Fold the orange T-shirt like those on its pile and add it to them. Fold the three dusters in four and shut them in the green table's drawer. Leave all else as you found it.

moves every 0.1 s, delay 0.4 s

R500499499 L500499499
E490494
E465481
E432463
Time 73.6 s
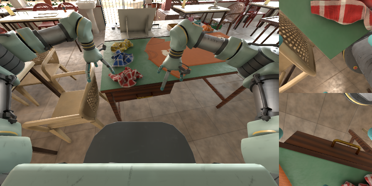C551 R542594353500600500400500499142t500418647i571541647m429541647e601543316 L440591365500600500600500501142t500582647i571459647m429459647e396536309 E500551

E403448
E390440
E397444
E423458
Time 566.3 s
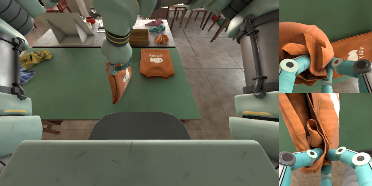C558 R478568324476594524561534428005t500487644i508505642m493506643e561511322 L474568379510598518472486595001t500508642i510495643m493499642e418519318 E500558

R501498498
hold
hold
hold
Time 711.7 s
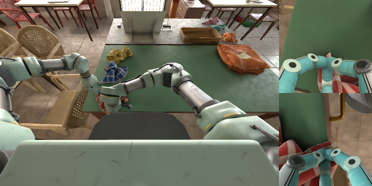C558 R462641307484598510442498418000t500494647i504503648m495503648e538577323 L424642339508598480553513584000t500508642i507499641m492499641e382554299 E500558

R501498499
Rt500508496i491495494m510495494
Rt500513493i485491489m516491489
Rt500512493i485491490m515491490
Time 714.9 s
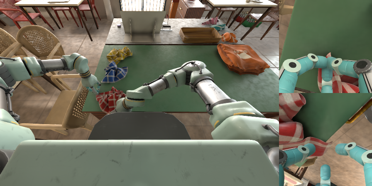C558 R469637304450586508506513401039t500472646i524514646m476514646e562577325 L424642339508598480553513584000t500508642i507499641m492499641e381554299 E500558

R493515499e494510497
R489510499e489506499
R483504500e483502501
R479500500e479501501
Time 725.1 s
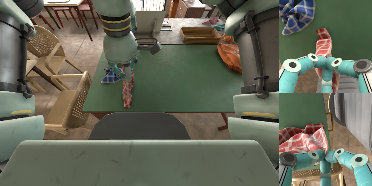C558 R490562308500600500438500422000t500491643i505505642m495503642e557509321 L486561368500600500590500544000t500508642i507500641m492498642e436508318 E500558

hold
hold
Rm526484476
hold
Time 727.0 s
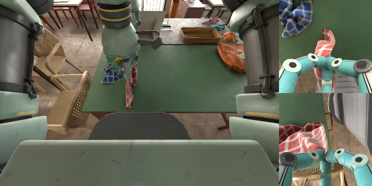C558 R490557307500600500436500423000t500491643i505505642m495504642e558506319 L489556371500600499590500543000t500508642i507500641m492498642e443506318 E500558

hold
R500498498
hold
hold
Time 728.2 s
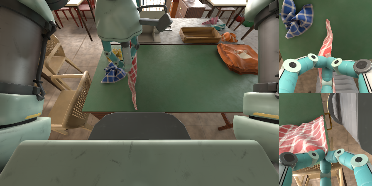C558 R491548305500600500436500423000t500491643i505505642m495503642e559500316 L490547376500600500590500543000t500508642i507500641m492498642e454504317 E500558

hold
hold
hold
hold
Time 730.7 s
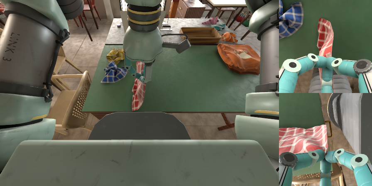C558 R504559303500600500436500423000t500491643i505505642m495503642e571508319 L503558374500600500590500543000t500508642i507500641m492498642e459509319 E500558

R514531498 L514531498
R512532498 L512532498
R512533498 L511533498
R511534498 L510534498
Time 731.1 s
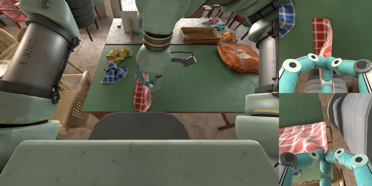C558 R512568303500600500436500423000t500491643i505505642m495503642e578515321 L511568373500600500590500543000t500508642i507500641m492498642e463515321 E500558

R509534498 L509534498
R507534498 L507535498
R506535498 L505535499
R504535499 L504534499
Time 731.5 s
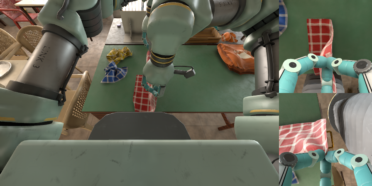C558 R516579303500600500436500423000t500491643i505505642m495503642e583523322 L515578373500600500590500543000t500508642i507500641m492498642e466521323 E500558

R503535499 L503535499
R502535499 L503535498
R502534498 L502534498
R501529498 L501529498
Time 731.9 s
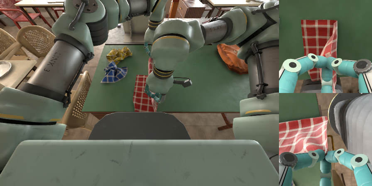C558 R519591303500600500436500423000t500491643i505505642m495503642e585531323 L518590373500600500590500543000t500508642i507500641m492498642e467528324 E500558

R500523498 L500522498
R500514498 L499513498
hold
hold
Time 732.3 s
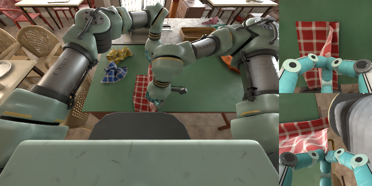C558 R520603303500600500436500423000t500491643i505505642m495503642e586539324 L520602373500600499590500543000t500508642i507500641m492498642e468536325 E500558

L498499499
hold
hold
hold
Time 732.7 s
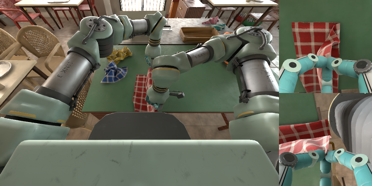C558 R521609302500600500436500423000t500491643i505505642m495503642e586544324 L520608373500600500590500543000t500508642i507500641m492498642e468539326 E500558

hold
B500499500
B500494500
B500488500
B500481500
B500474500
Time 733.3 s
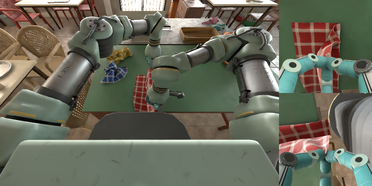C558 R521609302500600500436500423000t500491643i505505642m495503642e586544324 L520608373500600500590500543000t500508642i507500641m492498642e468540326 E500558

B500468500
B500462500
B500457499
B500452500
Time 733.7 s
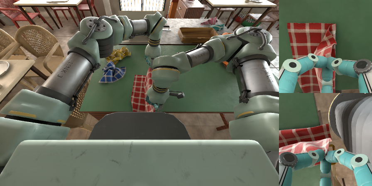C558 R521609303500600500436500423000t500491643i505505642m495503642e586544324 L521608373501600500590500543000t500508642i507500641m492498642e468540326 E500558

B500447500
B500443500
B500440499
B500437499
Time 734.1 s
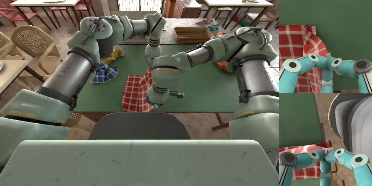C558 R521609303500600500436500423000t500491643i505505642m495503642e584544324 L520608373500600500590500543000t500508642i507500641m492498642e466540326 E500558

B500434500
B500433500
B499432500
B499431499
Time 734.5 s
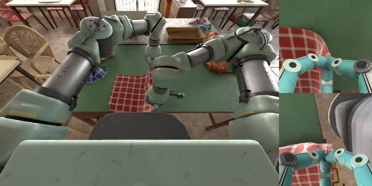C558 R521609303500600500436500423000t500491643i505505642m495503642e583544324 L520608373500600500590500543000t500508642i507500641m492498642e465540326 E500558

B500431499
B500432499
B500434500
B500436500
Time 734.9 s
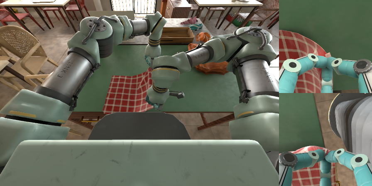C558 R521609302500600500436500423000t500491643i505505642m495503642e583544324 L520608373500600500590500543000t500508642i507500641m492498642e464540326 E500558

B500439500
B500442500
B500446500
B500451500
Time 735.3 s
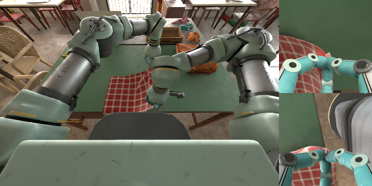C558 R521609303500600500436500423000t500491643i505505642m495503642e582544324 L520608373500600500590500543000t500508642i507500641m492498642e464540326 E500558

B500456500
B500461499
B500467499
B500473500
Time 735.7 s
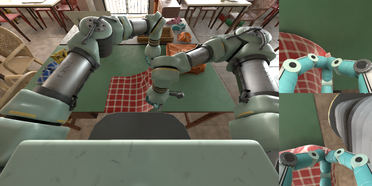C558 R520609302500600500436500423000t500491643i505505642m495503642e585544324 L520608373500600500590500543000t500508642i507500641m492498642e467539326 E500558

B500479500
B500486500
B500493500
hold
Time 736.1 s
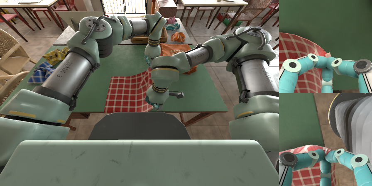C558 R520609303500600500436500423000t500491643i505505642m495503642e583544324 L519608373500600500590500543000t500508642i507500641m492498642e465539326 E500558

hold
hold
hold
hold
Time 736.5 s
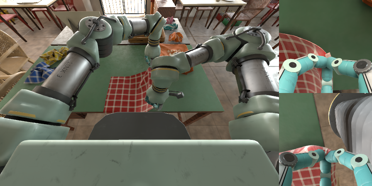C558 R520609303500600500436500423000t500491643i505505642m495503642e585544325 L519608373500600500590500543000t500508642i507500641m492498642e466539326 E500558

hold
hold
hold
hold
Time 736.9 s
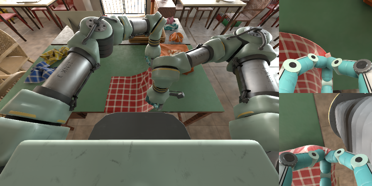C558 R521609303500600500436500423000t500491643i505505642m495503642e587544324 L520608373500600500590500543000t500508642i507500641m492498642e468540326 E500558

B500504500
B500516500
B500532499
B500545499
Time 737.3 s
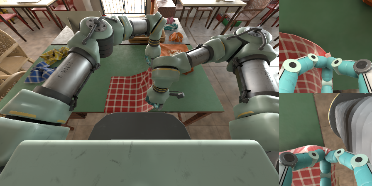C558 R521609302500600500436500423000t500491643i505505642m495503642e586544324 L520608373500600500590500543000t500508642i507500641m492498642e468540326 E500558

B500553500
L494498498 B500555500
B500550500
B500539499
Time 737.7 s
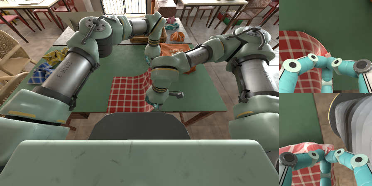C558 R519609302499600500436499423000t500491643i505505642m495503642e584544325 L518608373499600500590501543000t500508642i507500641m492498642e466539326 E500558

B500522500
hold
hold
hold
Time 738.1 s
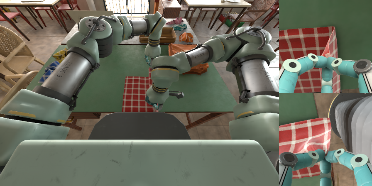C558 R522609302501600500436501423000t500491643i505505642m495503642e591544324 L521608373501600500590499543000t500508642i507500641m492498642e472539326 E500558

hold
hold
hold
hold
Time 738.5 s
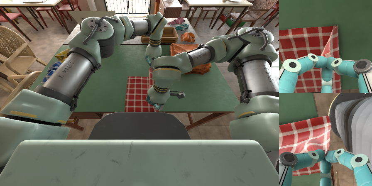C558 R521609303500600500436500423000t500491643i505505642m495503642e587544324 L521608373500600500590500543000t500508642i507500641m492498642e468540326 E500558

hold
R502499499
hold
hold
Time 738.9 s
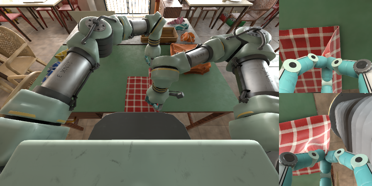C558 R521609302500600500436500423000t500491643i505505642m495503642e586544324 L520608373501600500590500543000t500508642i507500641m492498642e468539326 E500558

hold
R494501499500500498500 L493501499500500499500
R489503499500500497500 L489504499500500497500
R481507500500500495500 L482508500500500495500
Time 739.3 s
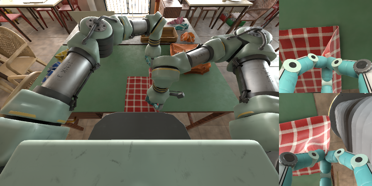C558 R521609303500600500436500423000t500491643i505505642m495503642e586544324 L520608373500600500590500543000t500508642i507500641m492498642e467539326 E500558

R474510500500499493500 L476511501501500493500
R470513501500499492500 L472514501501499492500
R469514501500499491500 L471515501501499491500
R471514500500500491500 L472516501500499491500
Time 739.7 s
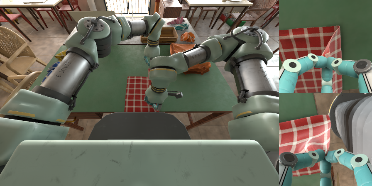C558 R519610303502600500436501423000t500491643i505505642m495503642e584544325 L518609373502600500590499543000t500508642i507500641m492498642e466540326 E500558

R472515500500500492500 L473516501500500491500
R472516500501500492500 L474517501500500492500
R472517500501500492500 L474516501500500492500
R472517500501500492500 L475517501500500492500
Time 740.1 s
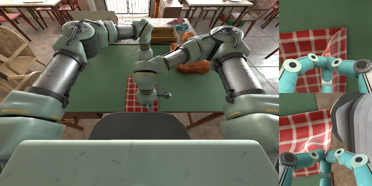C558 R511614303511599500437507422000t500491643i505505642m495503642e570545328 L511614374511599500589490544000t500508642i507500641m492498642e453543328 E500558

R473518500500500492500 L475517501500500491500
R474519500500500492500 L476519501500500491500
R475520500500500491500 L477519501501500491500
R476521500500500491500 L479521501501500492500
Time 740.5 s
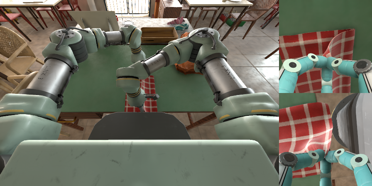C558 R502620304520598500438513422000t500491643i505505642m495503642e555547330 L502620374520598500588482544000t500508642i507500641m492498642e440548328 E500558

R478522500500500491500 L480521500501500491500
R479523500500500492500 L481523500500500492500
R481523500500500492500 L482523500500500492500
R484521499500500493500 L486521500500500493500
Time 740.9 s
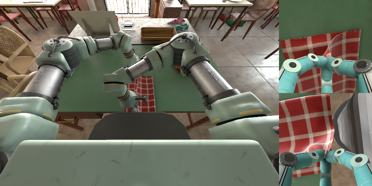C558 R494626304530595500440519423000t500491643i505505642m495503642e541550328 L495626375530596501586473544000t500508642i507500641m492498642e429555326 E500558

R488517499500499495500 L489516500500500494500
R493510499 L494510499
L498504499
R500501499500500500500
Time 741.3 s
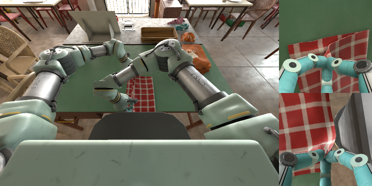C558 R487634305539592500442525423000t500491643i505505642m495503642e528554325 L489634375538592500583465543000t500508642i507500641m492498642e422562323 E500558

hold
hold
hold
R498501498 L497501499
